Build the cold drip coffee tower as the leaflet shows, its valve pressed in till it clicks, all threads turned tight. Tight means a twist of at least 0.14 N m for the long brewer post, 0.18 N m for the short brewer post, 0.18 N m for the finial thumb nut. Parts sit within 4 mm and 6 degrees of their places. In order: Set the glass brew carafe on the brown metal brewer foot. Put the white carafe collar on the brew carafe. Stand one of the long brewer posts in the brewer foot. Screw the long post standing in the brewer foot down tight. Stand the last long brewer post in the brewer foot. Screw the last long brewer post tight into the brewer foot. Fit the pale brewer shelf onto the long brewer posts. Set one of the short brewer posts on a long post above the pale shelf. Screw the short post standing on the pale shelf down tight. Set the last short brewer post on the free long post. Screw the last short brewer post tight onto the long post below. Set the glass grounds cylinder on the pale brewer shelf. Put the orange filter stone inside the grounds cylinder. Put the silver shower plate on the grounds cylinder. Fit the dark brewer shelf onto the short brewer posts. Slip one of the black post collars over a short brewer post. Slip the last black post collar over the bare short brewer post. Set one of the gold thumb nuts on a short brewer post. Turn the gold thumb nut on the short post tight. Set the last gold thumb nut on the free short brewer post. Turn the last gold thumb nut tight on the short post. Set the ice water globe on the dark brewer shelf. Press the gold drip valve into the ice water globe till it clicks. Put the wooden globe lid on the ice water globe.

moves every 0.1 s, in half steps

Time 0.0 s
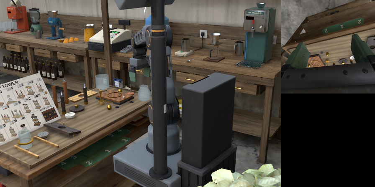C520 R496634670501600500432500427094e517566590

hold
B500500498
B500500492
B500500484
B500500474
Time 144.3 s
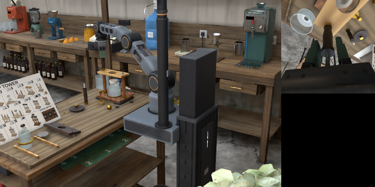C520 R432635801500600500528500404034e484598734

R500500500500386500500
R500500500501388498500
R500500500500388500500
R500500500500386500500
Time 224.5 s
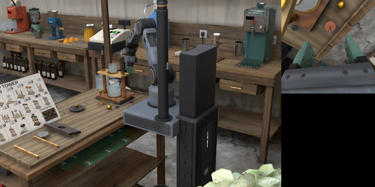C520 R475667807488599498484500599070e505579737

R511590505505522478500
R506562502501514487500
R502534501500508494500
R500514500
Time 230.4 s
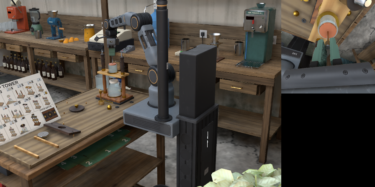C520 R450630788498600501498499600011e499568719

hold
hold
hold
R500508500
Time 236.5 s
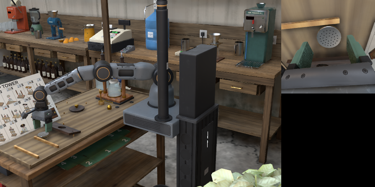C520 R364696654495600492415500553076e447623671

hold
hold
R500510500
R500520500
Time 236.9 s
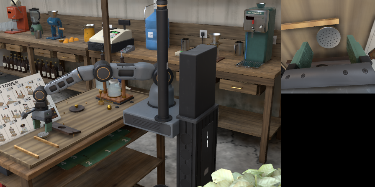C520 R364696654494600492415500553076e447623671

R498530499
R496532500
R498530499
R498518499
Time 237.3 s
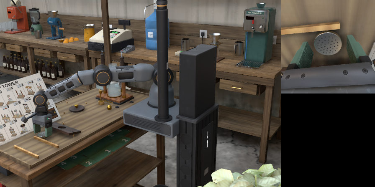C520 R363703654495600492415500553076e446629671

R500508500
hold
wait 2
R500500500500500500493
hold
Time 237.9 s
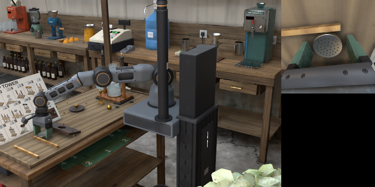C520 R363704654494600492415500553076e446630671

hold
hold
hold
R500498500500500500493
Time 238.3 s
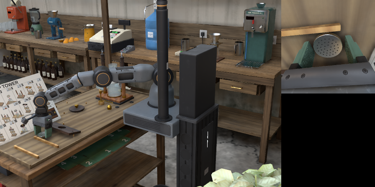C520 R363704654494600492415500553065e446630671

hold
R500500500500500500493
hold
R500500500500500500493
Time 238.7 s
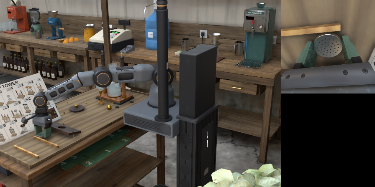C520 R363703654495600492415500553058e446630671

hold
R500500500500500500493
hold
R500492500
R502482501
R512464503
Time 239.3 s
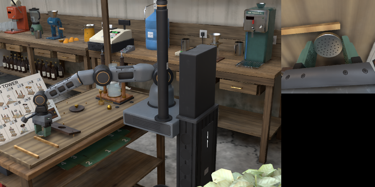C520 R364701654495600492415500553057e446628671

R527450507
R543438521
R554436536
R561438561
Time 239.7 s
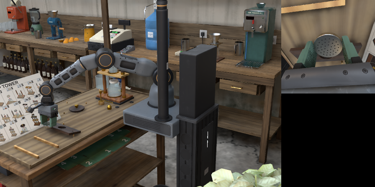C520 R371690658494599492415499553057e451606673

R563442581
R562448594
R562452600
R560456604
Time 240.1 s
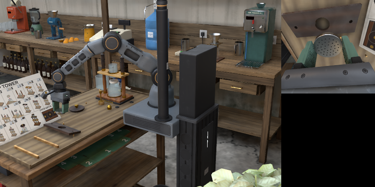C520 R386678679494599492415499553057e461587682

R559456603
R556458604
R556458604500498500500
R558458605
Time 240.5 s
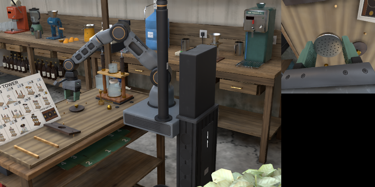C520 R397670697494599491415499553057e471576691

R558456605
R559458603
R558458605
R558458605
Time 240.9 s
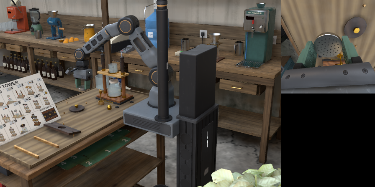C520 R412660721494599491415499552057e482569699

R558456605
R558458605
R558458605
R557458607
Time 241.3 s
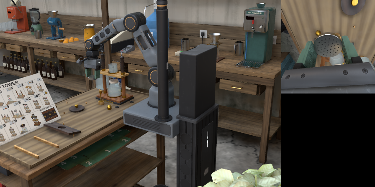C520 R424651743494599491415500552057e490566705

R558456605
R556456604
R556458604
R558460605
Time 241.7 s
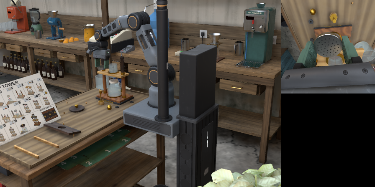C520 R435643762494599491415500552057e495566711

R558464605503498499500
R557474602
R554486594
R539504566500500500500
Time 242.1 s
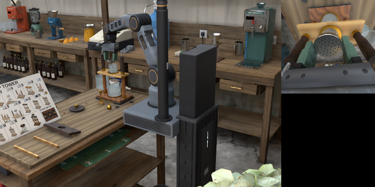C520 R448637785495600492414500552057e498569720

R521518537
R505516513
R501506503
hold
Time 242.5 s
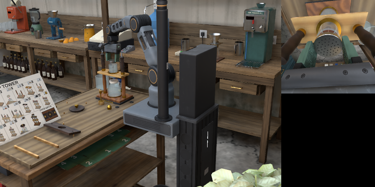C520 R450640788495600492414500552057e498571723

hold
R498504499
R500508500
R500510500
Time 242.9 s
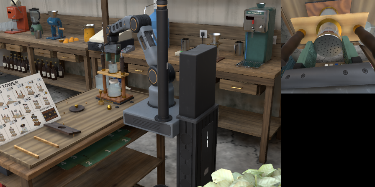C520 R450641788495600492414500552057e498571723

R500510500
R500512500
R500514500
R500514500
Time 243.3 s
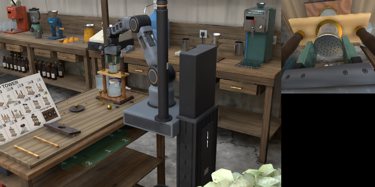C520 R450644788495600492414500552057e497571724

R500514500
hold
hold
R500504500500500500537
hold
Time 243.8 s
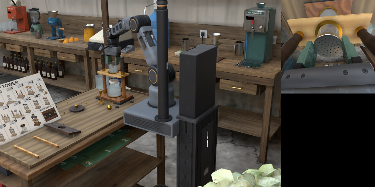C520 R450645788495600492414500552057e497572724

hold
hold
hold
R500498500
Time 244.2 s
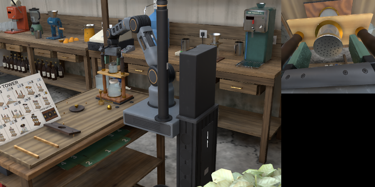C520 R450645788495600492414500552090e497572724

hold
hold
R500498500
R500492500
R500482500
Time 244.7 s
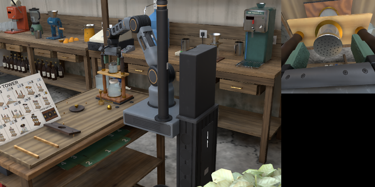C520 R450645788495600492414500552094e497572724

R500460500
R498438499500496500500
R494418489502490501500
R485414470504482502500
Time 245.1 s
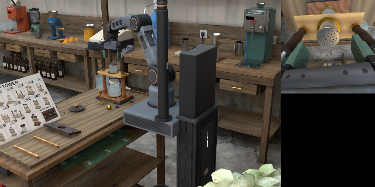C520 R450635788495600492413500550094e498570722

R467450438503478503500
R452502413503474503500
R446538401503472503500
R448550402503468503500
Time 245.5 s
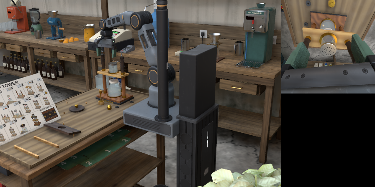C520 R440630771494600494405496532094e499565712

R451554405502466505500
R451556405504466506500
R449556405504464506500
R451558405501462507500
